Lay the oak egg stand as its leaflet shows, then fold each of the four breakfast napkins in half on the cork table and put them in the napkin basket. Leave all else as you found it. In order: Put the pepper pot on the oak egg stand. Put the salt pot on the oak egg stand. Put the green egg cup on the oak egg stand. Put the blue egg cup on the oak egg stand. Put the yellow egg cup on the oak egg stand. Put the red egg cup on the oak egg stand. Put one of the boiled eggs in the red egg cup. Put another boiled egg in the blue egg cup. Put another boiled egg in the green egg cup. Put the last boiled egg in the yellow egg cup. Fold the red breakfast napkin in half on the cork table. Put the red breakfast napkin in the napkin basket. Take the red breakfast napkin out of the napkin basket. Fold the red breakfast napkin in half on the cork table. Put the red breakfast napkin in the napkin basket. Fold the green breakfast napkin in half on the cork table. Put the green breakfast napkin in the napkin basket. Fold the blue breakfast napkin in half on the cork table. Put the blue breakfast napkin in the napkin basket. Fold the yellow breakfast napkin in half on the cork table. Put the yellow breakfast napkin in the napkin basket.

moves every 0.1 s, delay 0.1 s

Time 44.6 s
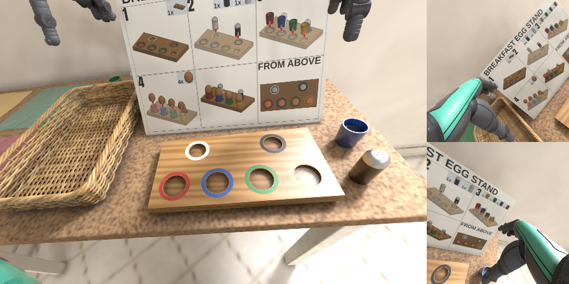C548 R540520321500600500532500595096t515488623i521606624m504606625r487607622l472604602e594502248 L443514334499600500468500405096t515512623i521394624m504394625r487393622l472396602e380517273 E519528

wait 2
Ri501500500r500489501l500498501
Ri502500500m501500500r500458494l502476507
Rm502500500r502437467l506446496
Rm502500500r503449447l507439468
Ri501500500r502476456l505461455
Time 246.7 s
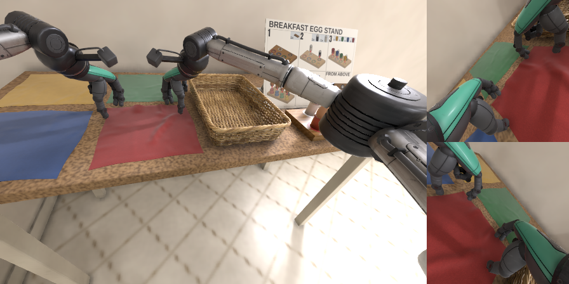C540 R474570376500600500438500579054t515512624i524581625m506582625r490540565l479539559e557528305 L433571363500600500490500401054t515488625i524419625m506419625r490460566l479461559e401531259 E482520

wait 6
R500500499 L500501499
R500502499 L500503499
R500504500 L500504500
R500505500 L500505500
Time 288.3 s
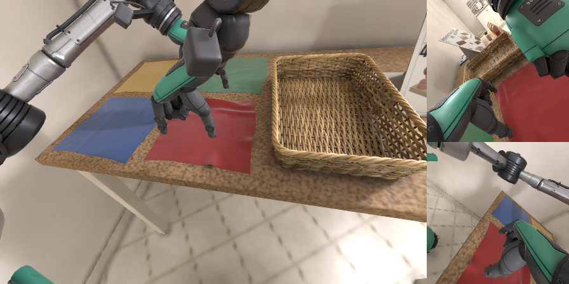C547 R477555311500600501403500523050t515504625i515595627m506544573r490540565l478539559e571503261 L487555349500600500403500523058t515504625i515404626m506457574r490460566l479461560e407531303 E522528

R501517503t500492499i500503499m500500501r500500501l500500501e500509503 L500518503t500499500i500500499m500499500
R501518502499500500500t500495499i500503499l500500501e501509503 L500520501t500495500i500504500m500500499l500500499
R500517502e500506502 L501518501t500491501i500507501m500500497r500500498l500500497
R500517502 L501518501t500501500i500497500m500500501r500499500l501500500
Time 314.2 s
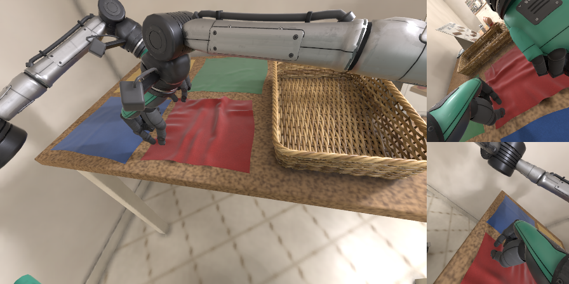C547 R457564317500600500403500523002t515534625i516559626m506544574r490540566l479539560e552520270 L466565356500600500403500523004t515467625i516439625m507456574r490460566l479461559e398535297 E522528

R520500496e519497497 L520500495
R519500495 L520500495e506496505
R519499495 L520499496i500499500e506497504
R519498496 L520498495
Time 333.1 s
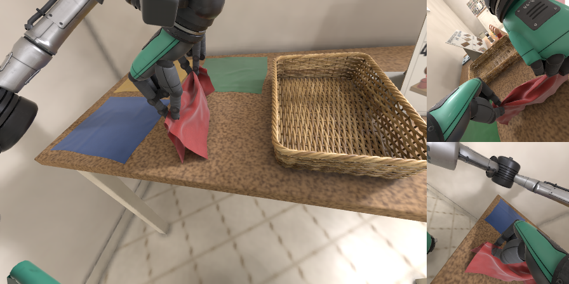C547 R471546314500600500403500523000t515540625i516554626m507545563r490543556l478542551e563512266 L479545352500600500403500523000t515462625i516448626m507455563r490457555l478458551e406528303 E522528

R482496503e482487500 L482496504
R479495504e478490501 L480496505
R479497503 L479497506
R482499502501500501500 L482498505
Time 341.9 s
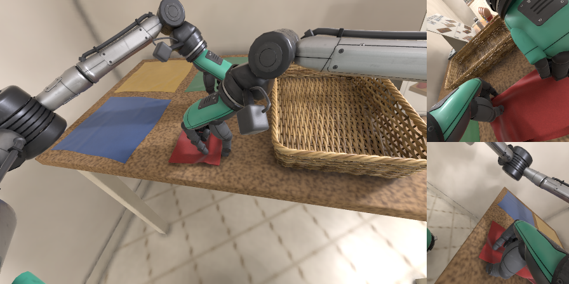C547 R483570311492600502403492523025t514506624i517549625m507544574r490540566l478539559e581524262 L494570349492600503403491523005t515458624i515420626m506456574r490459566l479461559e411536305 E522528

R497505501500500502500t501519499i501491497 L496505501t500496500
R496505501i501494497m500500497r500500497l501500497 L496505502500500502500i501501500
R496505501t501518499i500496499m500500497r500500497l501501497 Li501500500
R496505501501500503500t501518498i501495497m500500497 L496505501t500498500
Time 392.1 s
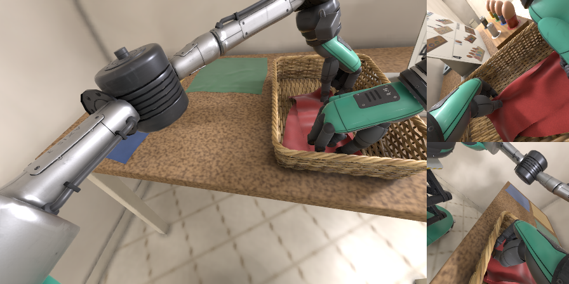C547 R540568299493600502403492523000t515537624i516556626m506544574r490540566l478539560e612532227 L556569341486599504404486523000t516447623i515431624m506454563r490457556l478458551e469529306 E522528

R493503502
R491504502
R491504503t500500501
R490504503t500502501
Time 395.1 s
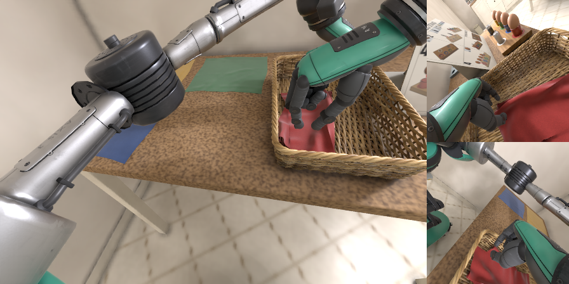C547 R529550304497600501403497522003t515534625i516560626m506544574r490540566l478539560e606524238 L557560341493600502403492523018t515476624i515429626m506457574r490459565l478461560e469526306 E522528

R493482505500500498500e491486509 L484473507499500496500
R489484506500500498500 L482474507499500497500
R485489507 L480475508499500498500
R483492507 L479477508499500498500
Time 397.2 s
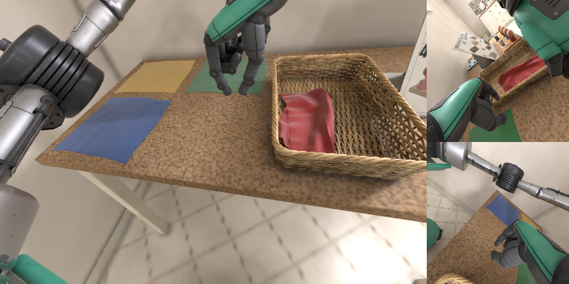C547 R501538316499600500403499522003t515534625i516560626m506544574r490540566l478539560e583513258 L513538357500600500403500523018t515476624i515429626m506457574r490460566l478461560e437522311 E522528

R509501497t500490500i500511500 L509501496t500509500i500491500
R515502496t500485500i500515500e511499493 L514502495e507497501
R519502495t500487500i500513500 L518502494e509495501
R523502494 L521502493
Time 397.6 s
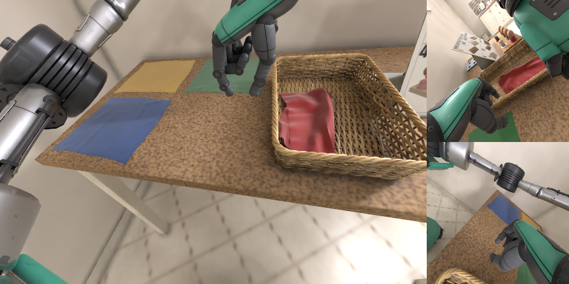C547 R505538315499600500403499522017t515525625i516569626m506544574r490540566l478539560e586513256 L517538356500600500403500523029t515484624i515422626m506457574r490460566l478461560e439521311 E522528

R525502493 L524503492
R526503493 L525504492
R526504493499500499500i499500500 L525503492
R526503493 L524503492
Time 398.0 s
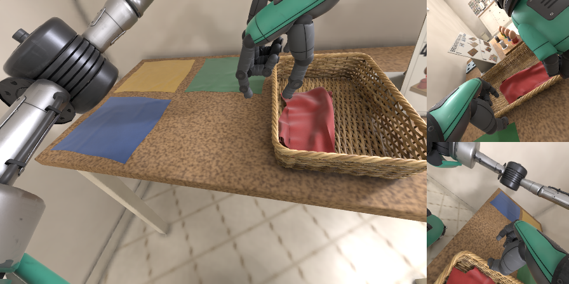C547 R515539312499600501403499523028t515517625i516577626m506544574r490540566l478539560e593515251 L526540352500600500403500523031t515485624i515421626m506457574r490460566l478461560e444521311 E522528

R525502493e515503485 L524504492
R525503492500500500500e515503484 L524505492
R525504493e514505485 L524506492
R524509494e513508486 L521510493
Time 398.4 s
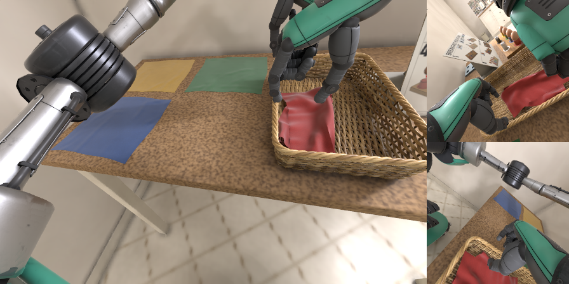C547 R526541309500600500403500523029t515517625i515577626m506544574r490540566l478539560e600517244 L537542349500600500403500523031t515485624i515421626m506457574r490460566l478461560e452521310 E522528

R521514495e512508486 L517516494500500500500
R514519496 L511520496
R507524497 L505524498501500501500
R502527499 L501526499
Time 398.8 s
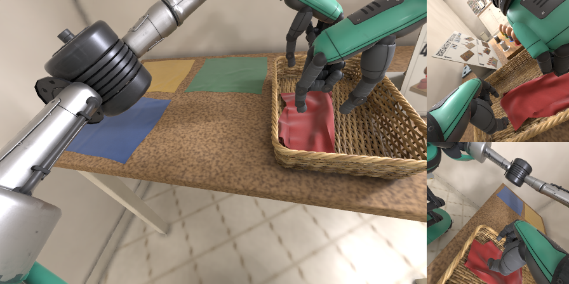C547 R535547307500600500403500523029t515517625i515577626m506544574r490540566l478539560e605521238 L544548346500600500403500523031t515485624i515421626m506457574r490459566l478461560e456523310 E522528

R500527500 L500526500
R500526500 L500525500
R500526499 L501524500500500500500e497509501
R500523499 L500522500
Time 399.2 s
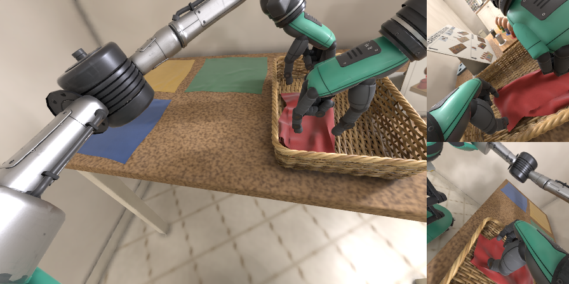C547 R536559307500600500403500523029t515517625i515577626m506544574r490540566l478539560e607526237 L545559346499600501403499523031t515485624i515421626m506457574r490459566l478461560e454529310 E522528

R500519500 L499519500
R500515500e501503499 L499515499
R500510500 L500509499
R500505499 L500504500
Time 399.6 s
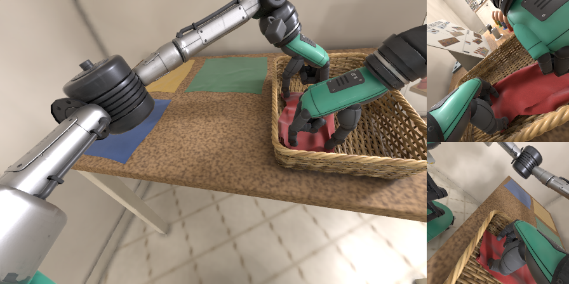C547 R536567307500600500403500523029t515517625i515577626m506544574r490540566l478539560e607529236 L545568346499600500403498523031t515485624i515421626m506457574r490460566l478461560e453533311 E522528

L500502500
Ri501501500
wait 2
Li499500500
Rt500501500i500500499 Lt500499500
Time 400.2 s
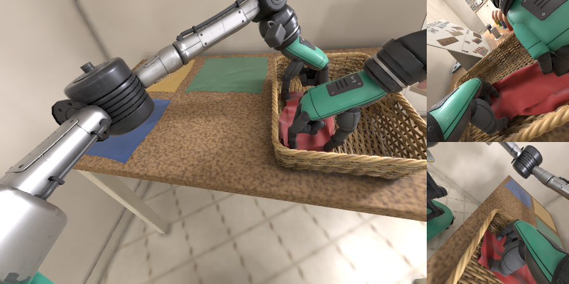C547 R536568307500600500403500523029t515516624i515577625m506544574r490540566l478539560e607529236 L545569346499600500403499523031t515485624i515421625m506457574r490460566l478461560e453533311 E522528

Rt500505500i500495500 Lt500494500i500505500
Lt500495500
Lt500496500
Rt501505500i500495500 Lt500497500i500505500
Rt500505500i500495500 Lt500497500i500505500
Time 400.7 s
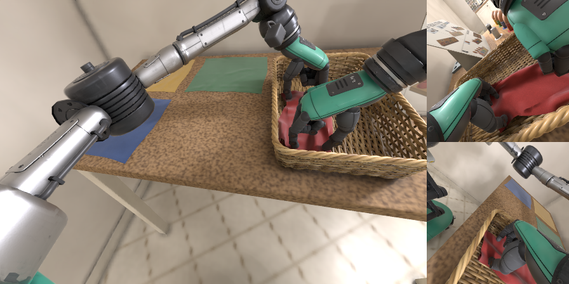C547 R536568307500600500403500523024t515519625i515574625m506544574r490540566l478539560e607529236 L545569346499600500403499523025t515480624i515424625m506457574r490460566l478461560e453533311 E522528

Ri500495500 Lt500497500i500505500
Rt500505500i500494500 Lt500497500i501506500
Rt500505500i500494500 Lt500497500
Rt500506500i500494500 Lt500497500i500506500
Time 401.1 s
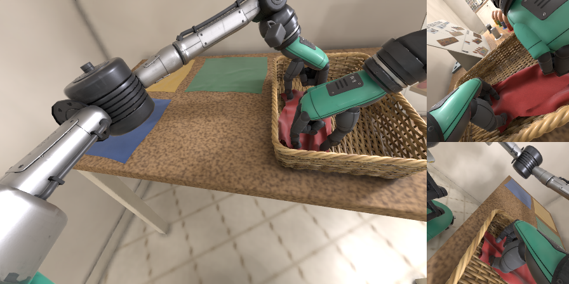C547 R536568307500600500403500523018t514523625i515569626m506544574r490540566l478539560e607529236 L545569346499600501403499523019t515477624i515428626m506457574r490460566l478461560e453533311 E522528

Rt501506500i501494500 Lt500497500i500506500
Rt501506500i501493500 Lt500496500i500506500
Rt501506500i501493500 Li500507500
Rt500506500i500493500 Lt500496500i501507500
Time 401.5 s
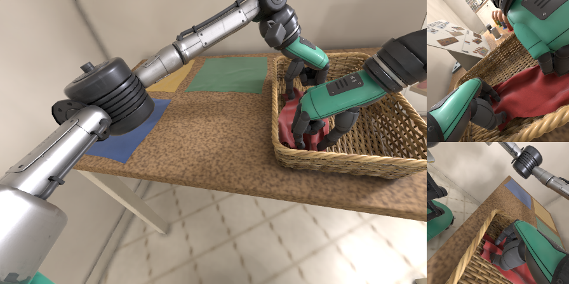C547 R536568307500600500403500523009t515529625i516562626m506544574r490540566l478539560e607529236 L545568346499600501403499523013t515473624i515434626m506457574r490460566l478461560e453533311 E522528

Rt500506499i500493499 Lt500496500i501507499
Rt500506499i501493499 Li501507499
Rt500506499i501493499 Lt499496500i500506500
Lt499496500
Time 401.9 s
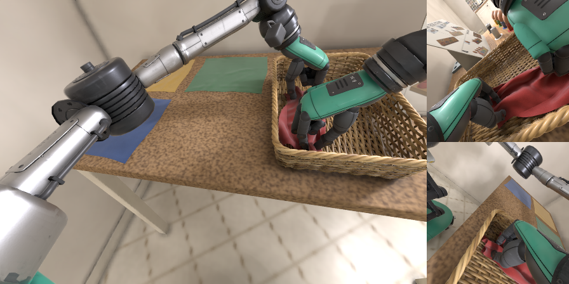C547 R536568307500600500403500523000t515535624i516555626m506544574r490540566l478539560e607529236 L545569346499600501403499523005t516469624i516441625m506457574r490460566l478461560e453533311 E522528

Rt501504500i501495499 Lt500496500i501505500
Rt501505500i501495499 Lt500495500i501507499
Lt500495500i501507499
Rt500500499 Lt500495500i501506499
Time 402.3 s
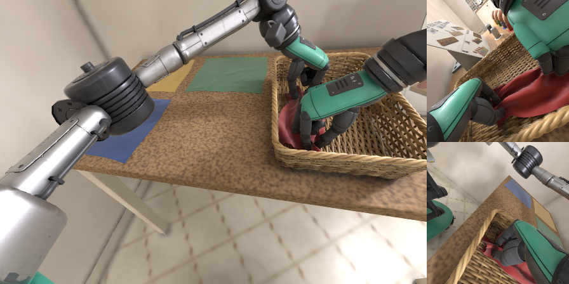C547 R536568307500600500403500523000t515537625i517553626m506544574r490540566l478539560e607529236 L545568346499600501403499523000t515465625i516446626m506457574r490460566l478461560e453533311 E522528

Rt500505499 Lt500494500i501506499
Rt501510497i501491497m500500498r500500498l501500499 Lt500496499i500503499
Rt502515496i502487496m500500497r500500497l501500497 Lt501492498i501508498m500500499r500500499l501500499
Rt502515495m500500497 Lt502488496i502512496m500500497r500500497l501500497
Rm500500497r500500497l501500497 Lt502486495i503515494
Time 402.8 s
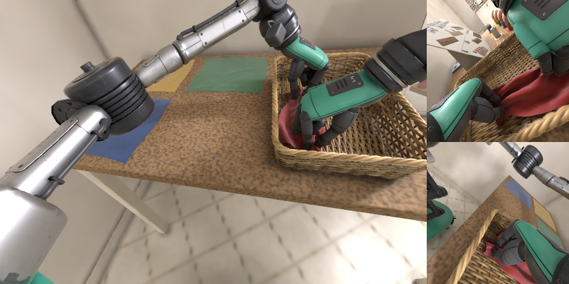C547 R536568307500600500403500523000t514537625i517552626m506544573r490540565l479539559e607529236 L545569346499600501403499523000t514464625i516447626m506457574r490460566l478461560e453533311 E522528

Ri502487495m500500497r500500497l501500497 Lt502485495m500500497r500500497l501500497
Rm500500497r500500497 Lt502484495i502514495m500500497r500500497l501499497
Rt502516495i502486495m500500497r500500497l500500498 Lm500500497
Rt501517495m500500497r500500497l500500498 Lm500500497r500500497l500500498
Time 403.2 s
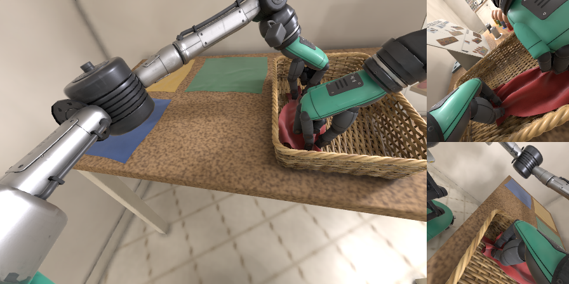C547 R536568307500600500403500523000t515537625i517551625m506544569r490540561l480539555e607529236 L545569346499600501403499523000t515464625i518450625m506457571r490460562l479461556e453533311 E522528

Rm500500497l500501498 Lm500500497r500499497l500500498
Rt502517495m500500497r500501498l500501498 Lm500500497l500500498
Rm500500497 Lt502484495m500500497r500499497l500499498
Rm500501498r499501499l500501499 Lr500499498
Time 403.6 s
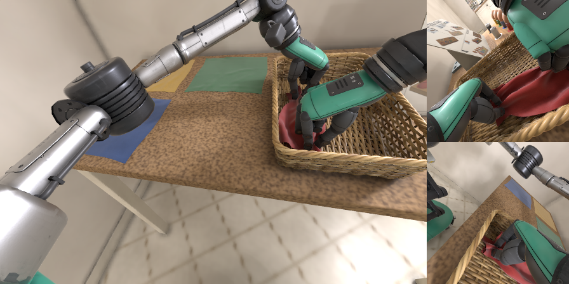C547 R536568306500600500403500523000t514537625i517552626m507544565r491540558l479540552e607529236 L545569346499600501403499523000t514464625i518449626m506457566r490459559l479460553e453533311 E522528

Rr499501499 Lm500499498l500499499
Rm500501499l500501499 Lr500499499l500499499
Rr500501499l500501499 Lr500499499
Rr500501499 Lm500499499l500499499
Rr500502499
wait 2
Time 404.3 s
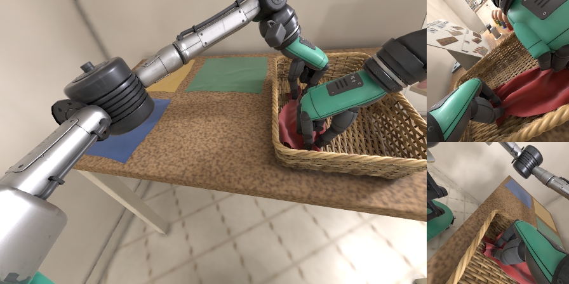C547 R536568306500600500403500523000t514537625i517552626m507545563r490543556l478542551e607529236 L545569346499600501403499523000t514464625i518449626m506455563r490457556l478458551e453533311 E522528

R500499500 L500497500
R500494500 L500492500
R500487500 L500486500500500499500
R500481499 L500481499
R499478499 L499477498
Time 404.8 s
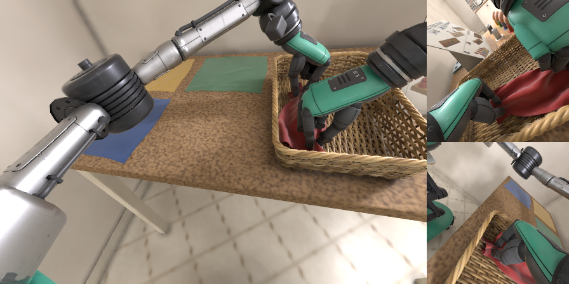C547 R536565306500600500403500523000t514537625i517552626m507545563r490543556l478542551e607528236 L545565346499600500403499523000t514464625i518449626m506455563r490457556l478458551e453532310 E522528

R499476499 L499476498
R499475499 L499475499499500500500e502486498
R499475499 L499474499e503485498
R499475499e497487502 L499475499e502486497
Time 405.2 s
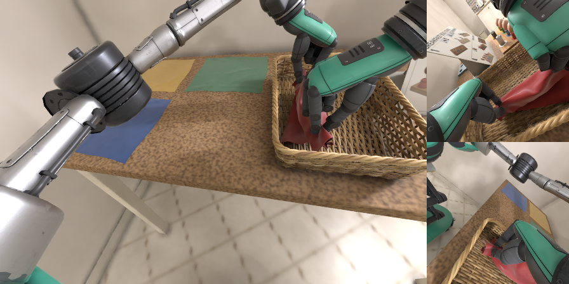C547 R535555306500600500403500523000t514537625i517552626m507545563r490543556l478542551e606525237 L545555345500600500403500523000t514464625i518449626m506455563r490457556l478458551e454527310 E522528

R498476499e496487503 L499475498
R498475499e496489503 L498474499
R498475498e496490503 L498475499
R498475498e496490503 L498475499
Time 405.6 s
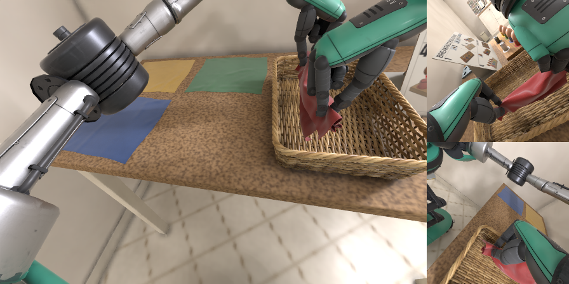C547 R535545306500600500403500523000t514537625i517552626m507545563r490543556l478542551e605520238 L544545345499600500403499523000t514464625i518449626m506455563r490457556l478458551e456521310 E522528

R498475499e495490504 L498475498
R498475499e495489503 L499475498
R498475499 L499474499
R499475499 L498475499
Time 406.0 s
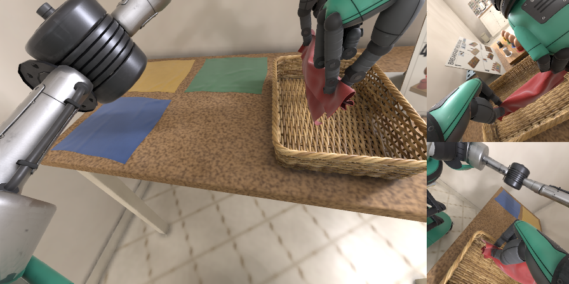C547 R534534305500600500403500523000t514537625i517552626m507545563r490543556l478542551e603516239 L543534345499600500403499523000t514464625i518449626m506455563r490457556l478458551e458515308 E522528

R498476499 L498476498
R498478499 L498478499
R498482499 L499481499
R499486499 L499485499
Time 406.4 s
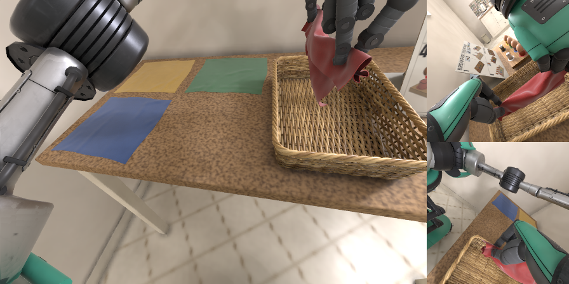C547 R533524305500600500403500523000t514537625i517552626m507545563r490543556l478542551e601512241 L543524344499600500403499523000t514464625i518449626m506455563r490457556l478458551e462510305 E522528

R500490499 L499490499
R500495500 L499495500
hold
hold
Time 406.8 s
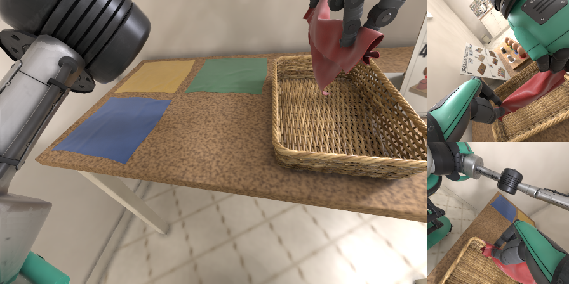C547 R533519305500600500403500523000t514537625i517552626m507545563r490543556l478542551e599510242 L542519344499600500403499523000t514464625i518449626m506455563r490457556l478458551e464507304 E522528

hold
R494500500e498496501 L495500500
R488500502e495495503 L488501501500500499500
R481501503 L481501503
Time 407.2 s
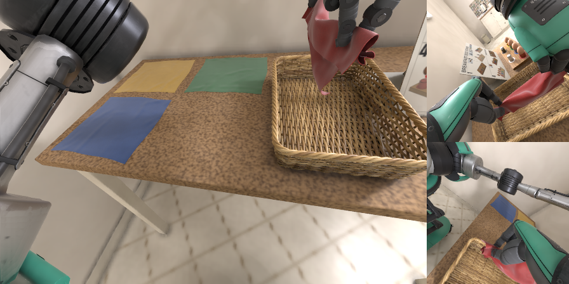C547 R531519305500600500403500523000t514537625i517552626m507545563r490543556l478542551e599509242 L541519344499600500403499523000t514464625i518449626m506455563r490457556l478458551e463507304 E522528

R476502504 L476501505
R472502505 L472502505
R469502506 L469503505
R467504506e483494513 L467503506e472505505
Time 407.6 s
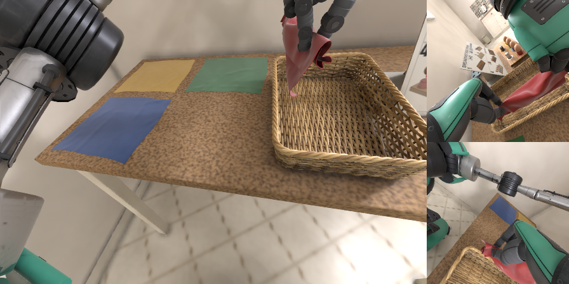C547 R521520307500600500403500523000t514537625i517552626m507545563r490543556l478542551e594507247 L530520347500600500403500523000t514464625i518449626m506455563r490457556l478458551e453510308 E522528

R467505505 L467504506e472504503
R468506505 L467507505
R469509505 L468509505
R470513505 L470513505
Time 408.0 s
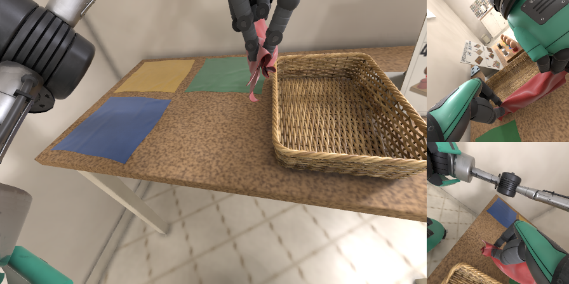C547 R507523310500600500403500523000t514537625i517552626m507545563r490543556l478542551e587505252 L516522349500600500403500523000t514464625i518449626m506455563r490457556l478458551e440513309 E522528

R471515505 L471514505
R472517504 L472517504
R473518504e485500509 L473518504
R474519504 L474519504
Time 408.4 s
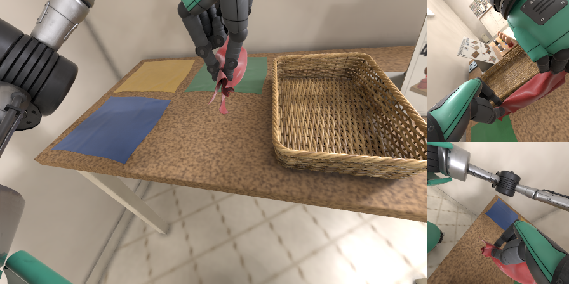C547 R496528312500600500403500523000t514537625i517552626m507545563r490543556l478542551e580507258 L505528351500600500403500523000t514464625i518449626m506455563r490457556l478458551e429519309 E522528

R475518504 L474519504
R477517503 L477517504e480506495
R481515502 L481514503e484504495
R486511501 L485510501
